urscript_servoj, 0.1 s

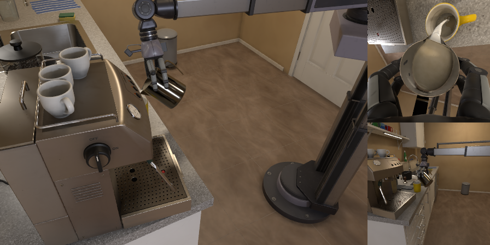R joints -35 208 244 22 -94 91, 745 602 165, -27 26 -93, 53 -77 -37, 87, tips 19 -50 146, 18 53 147, -18 55 147, -18 -52 147. Torso joints 974. Camera 397 1386 708, 23 -73 -65, -95 -32 2
servoj([-0.6154, 0.208, 0.244, 0.3782, -1.6430, 1.5840])
rq_move(79)
set_thumb([0.019, -0.050, 0.146])
set_index([0.018, 0.053, 0.147])
set_middle([-0.018, 0.055, 0.147])
set_ring([-0.018, -0.052, 0.147])
set_torso([0.974])

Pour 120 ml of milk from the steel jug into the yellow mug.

servoj([-0.6122, 0.210, 0.246, 0.3873, -1.6594, 1.5871])
rq_move(108)
set_thumb([0.019, -0.019, 0.142])
set_index([0.018, 0.005, 0.138])
set_middle([-0.018, 0.006, 0.138])
set_ring([-0.018, -0.007, 0.138])
